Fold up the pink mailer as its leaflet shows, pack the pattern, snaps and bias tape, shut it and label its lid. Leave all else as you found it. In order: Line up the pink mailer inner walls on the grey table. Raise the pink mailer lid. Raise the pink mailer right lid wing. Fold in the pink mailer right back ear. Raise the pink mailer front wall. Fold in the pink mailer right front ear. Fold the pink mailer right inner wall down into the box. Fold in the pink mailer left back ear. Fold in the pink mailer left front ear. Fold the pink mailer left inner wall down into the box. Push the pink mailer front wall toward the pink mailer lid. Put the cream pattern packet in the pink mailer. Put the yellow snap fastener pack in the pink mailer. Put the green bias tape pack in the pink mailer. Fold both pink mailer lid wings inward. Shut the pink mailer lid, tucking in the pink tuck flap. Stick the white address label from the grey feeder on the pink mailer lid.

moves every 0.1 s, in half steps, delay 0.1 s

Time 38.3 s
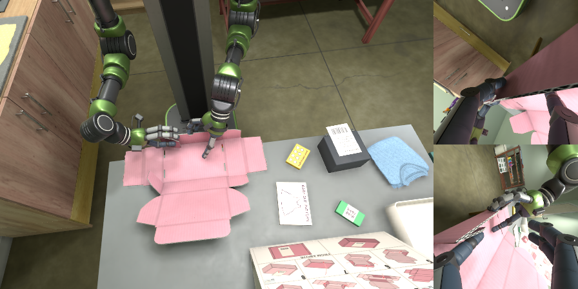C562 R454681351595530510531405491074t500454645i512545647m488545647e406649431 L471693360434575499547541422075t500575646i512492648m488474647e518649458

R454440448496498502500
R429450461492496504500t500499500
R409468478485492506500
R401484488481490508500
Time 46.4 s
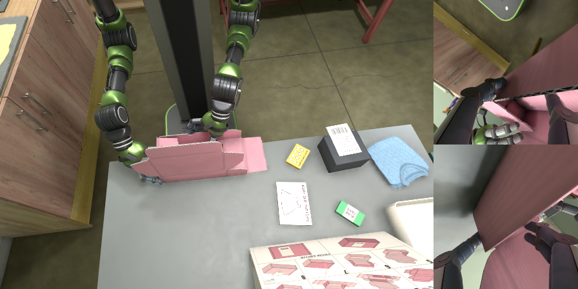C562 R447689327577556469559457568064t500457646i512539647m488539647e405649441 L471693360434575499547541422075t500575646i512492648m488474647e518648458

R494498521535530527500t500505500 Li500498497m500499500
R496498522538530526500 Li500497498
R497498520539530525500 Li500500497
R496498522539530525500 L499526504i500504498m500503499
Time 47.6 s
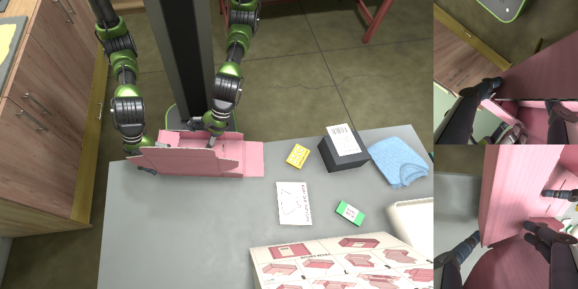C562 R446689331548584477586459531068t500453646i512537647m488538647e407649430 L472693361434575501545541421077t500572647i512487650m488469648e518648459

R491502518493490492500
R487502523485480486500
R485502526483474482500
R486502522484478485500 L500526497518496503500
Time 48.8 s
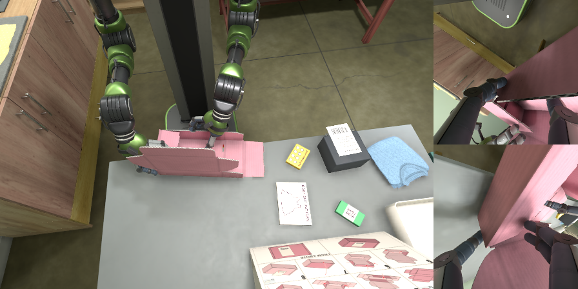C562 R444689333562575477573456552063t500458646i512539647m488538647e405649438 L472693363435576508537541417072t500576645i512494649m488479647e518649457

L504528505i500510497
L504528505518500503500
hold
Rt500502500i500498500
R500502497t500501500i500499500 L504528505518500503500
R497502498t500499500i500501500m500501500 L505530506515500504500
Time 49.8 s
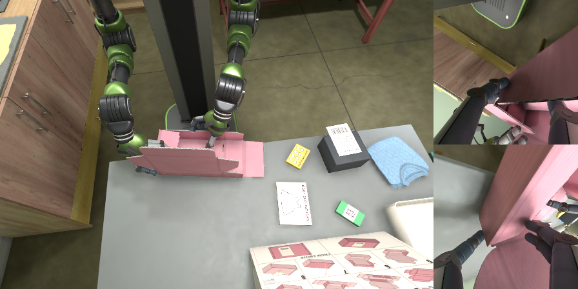C562 R444688333562575476573456552067t500457646i512541647m488540647e405649438 L473694364435575508535539415070t500577645i512497649m488482647e518648458

R496504499500514513500t500496500i500507500 L505530506515502504500
R497504500500516513500i500506500
R500504510506522512500i500504500
R504502518513528510500
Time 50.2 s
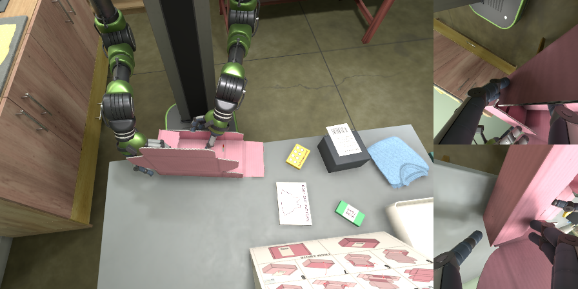C562 R442689333556578472579460547079t500451646i512549647m488547647e405649439 L473694364435576508533538413068t500577645i512498649m488484646e518648459

R508502526518534506500i500500499
R509500527519534505500i500499500
R511502526519532502500i500498500
R507502523519530502500i500498500
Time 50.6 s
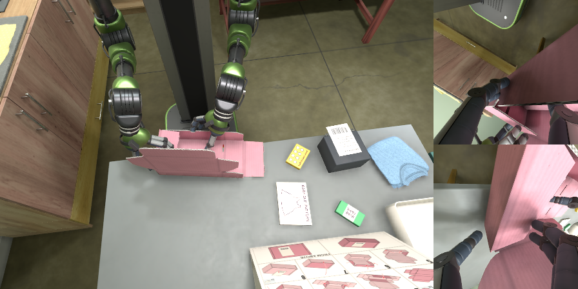C562 R443689337548582470587460530080t500451646i512551646m488547647e404649439 L473694364435576508533537413068t500577645i512499649m488484646e518648459

R506502515514520501500i500497500
Ri500497500
hold
Ri500497501
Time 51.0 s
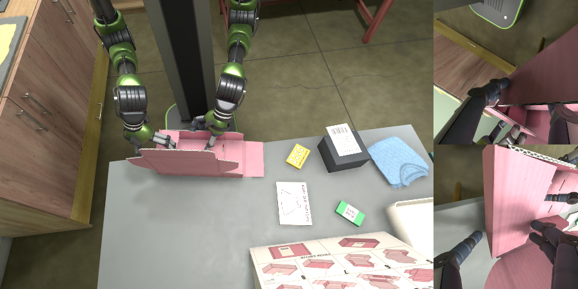C562 R443689340544585470590459514079t500451646i512549646m488547647e405649438 L473694364435576508533537413068t500577645i512499649m488484646e518648459

hold
hold
hold
R501502498t500503500i500495500m500496500
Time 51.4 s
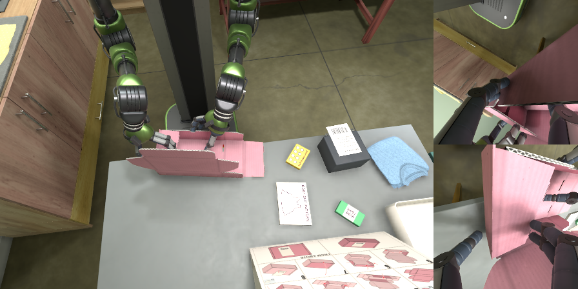C562 R444689340544585471590459514079t500451646i512548647m488547647e405649438 L473694364435576508533537413068t500577645i512499649m488484646e518648459

R498502499t500511500i500488500m500489500
R498500499m500489500
R497500500t500511500i500501500m500488500
R496500499t500512500m500488500
R496500499t500501500m500488500
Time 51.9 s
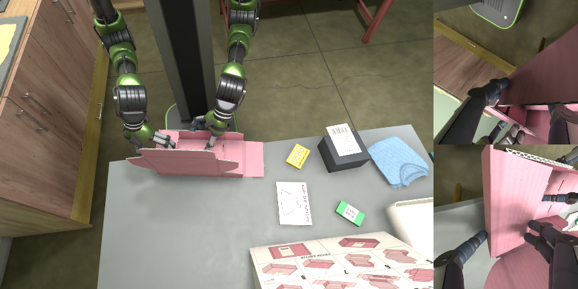C562 R443688340544585471590459514063t500461646i512546647m488537647e405649438 L473694364435576508533537413068t500576645i512499649m488484646e518648459

R497500500t500498499m500487499
R498498499500502503500t500512497i500490500m500491498
R498500499t500527492i500479498m500483495
R498500499t500536486i500471495m500477491
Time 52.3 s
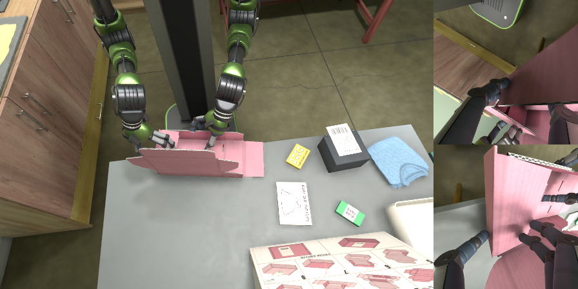C562 R443688341544585471590459514055t500465645i512546647m488528647e404649438 L473694364435576508533537413068t500577645i512499649m488485646e518648459

R498500499t500528489i500478496m500481493
R500498500t500523492i500482496m500484496
R503500500t500516496i500489498m500492500
R503500500t500511498i500493499m500496501
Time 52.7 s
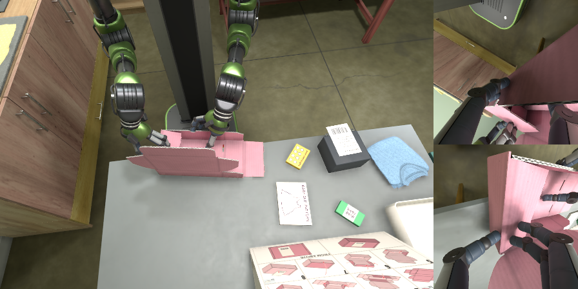C562 R441687341543585470590459513019t500484641i512527645m488512642e404649439 L473694364435576508533537413068t500577645i512499649m488485646e518648459

Rt500508499i500499501m500499501
R503502500t500504500i500503501m500502501
R506504499505502504500t500500501i500507502m500505502
R507508500507506508500t500498501m500505502
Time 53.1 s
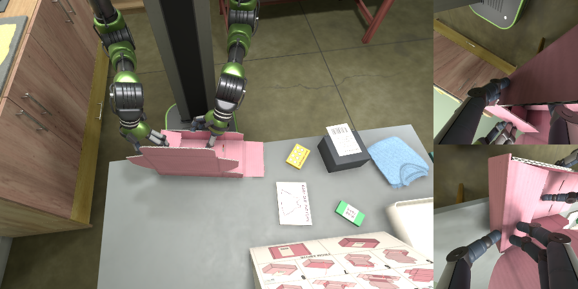C562 R441687341543585470590459513018t500484643i512526645m488512644e404649439 L473694364435576508533537413068t500577645i512499649m488485646e518648459

R510514500509508514500t500503500i500501501m500501502
R513522500510510520500t500503500i500497500m500499501
R514528501510508523500
R516532502509510524500
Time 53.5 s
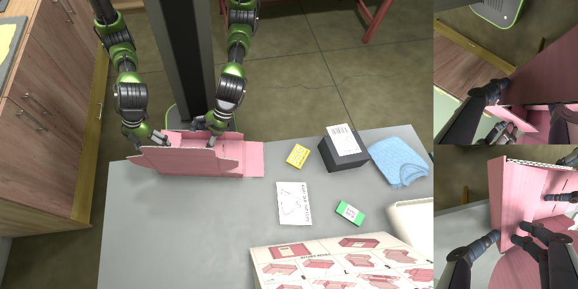C562 R441687342537589471593464509023t500482644i512530646m488515645e405649436 L473694364435576508533537413068t500577645i512499649m488485646e518648459

R518540503504512528500
R517538501494514531500m500498500
R514538501489512527500
R511538498487510523500t500504499i500501500m500498500
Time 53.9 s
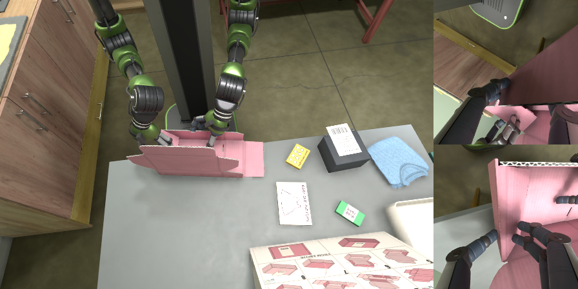C562 R442691343522593471598478502025t500480645i512528646m488517646e407649433 L473694364435576508533537413068t500577645i512499649m488485646e518648459

R510536497491506516500t500504499i500502500
R508534496494504511500t500504499m500499500
R506526495498502506500t500505499
Rt500508498i500499500m500496499
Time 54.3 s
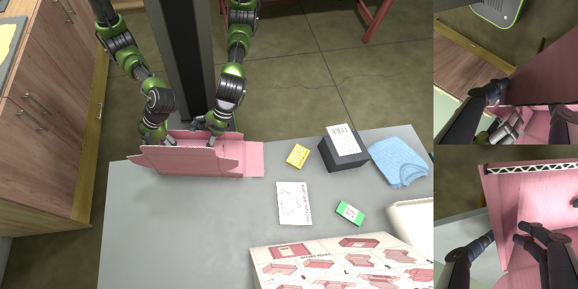C562 R443696343510593464599489498028t500478646i512529646m488518646e407649433 L473694364435576508533537413068t500577645i512499649m488485646e518648459

Rt500511497i500496499m500492498
Rt500513496i500494499m500491497
Ri500496499m500492498
Rt500509498i500499500m500495499
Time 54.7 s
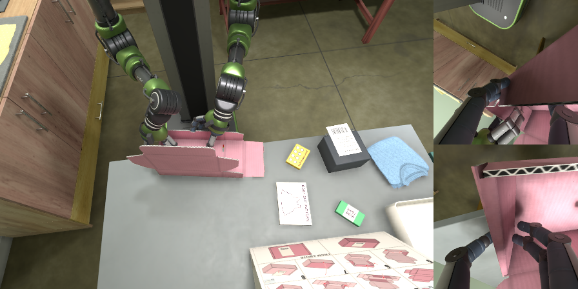C562 R443697343508593464599490497025t500479645i512527646m488516646e407649433 L473694364435576508533537413068t500577645i512499649m488485646e518648459

Rt500507498i500502500m500497499
Rt500512496i500498499m500493497
Rt500517494i500494499m500489496
hold
R508506496503500500500t500518494i500495499m500488496
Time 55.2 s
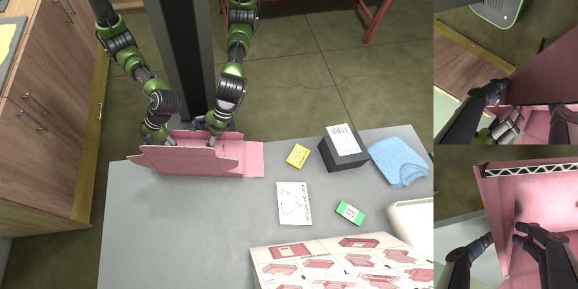C562 R442697343508593464600490498022t500480645i512523645m488516646e407649433 L473694364435576508533537413068t500577645i512499649m488485646e518648459

Rt500518493i500496499m500487495
R508508496
Rt500519492i500497499m500486494
R508508496503500500500t500520492i500497499m500485494
R506506495502498497500i500496499
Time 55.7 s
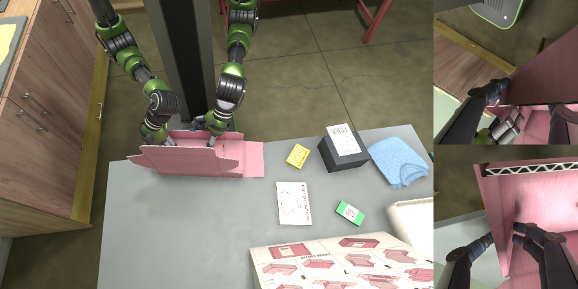C562 R442697343508593464600491497020t500481645i512520644m488516646e407649432 L473694364435576508533537413068t500577645i512499649m488485646e518648459

R505502496499498494500t500521491m500484494
R502498497496496492500t500522490i500495498m500483493
R502494497494496491500
R502492497494496491500t500523490i500494498m500482492
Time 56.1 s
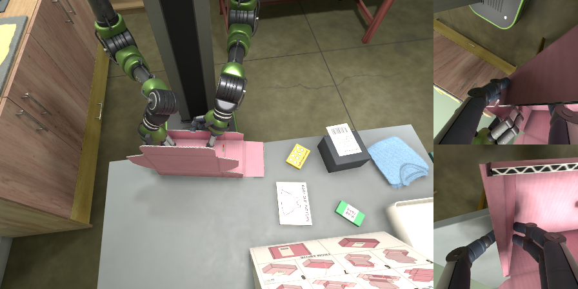C562 R442697343510593464599488499019t500482644i512519644m488516646e406649433 L473694364435576508533537413068t500577645i512499649m488485646e518648459

R502488497493496490500t500523490i500494498m500481492
R501486498491496488500i500493498
R498486499487494485500m500480491
R497488500484494485500t500524489i500491498m500478491
